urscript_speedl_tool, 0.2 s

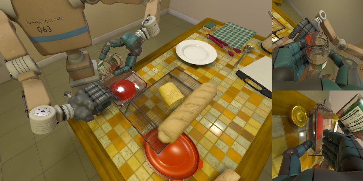R -160 519 324, 62 50 60, 36 -86 35, 34, tips 0 -32 180, 43 28 183, 14 28 183, -14 28 183, -43 28 183. L -137 408 449, -73 32 -60, -61 -71 37, 67, tips 0 48 180, 43 -45 184, 14 -45 184, -14 -45 184, -43 -45 184. Camera 588, -3 81 58, 100 4 0

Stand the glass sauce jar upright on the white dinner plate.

speedl(in_tool([0.005, 0.040, -0.097, 0.01, -0.03, 0.03]), a=5) # right
rq_move(200) # right
set_thumb([0.000, 0.000, 0.000]) # right
set_index([0.000, 0.000, 0.000]) # right
set_middle([0.000, 0.000, 0.000]) # right
set_ring([0.000, 0.000, 0.000]) # right
set_little([0.000, 0.000, 0.000]) # right
speedl(in_tool([0.032, -0.044, -0.020, 0.22, 0.03, 0.70]), a=5) # left
rq_move(170) # left
set_thumb([0.000, 0.000, 0.000]) # left
set_index([0.000, 0.000, 0.000]) # left
set_middle([0.000, 0.000, 0.000]) # left
set_ring([0.000, 0.000, 0.000]) # left
set_little([0.000, 0.000, 0.000]) # left
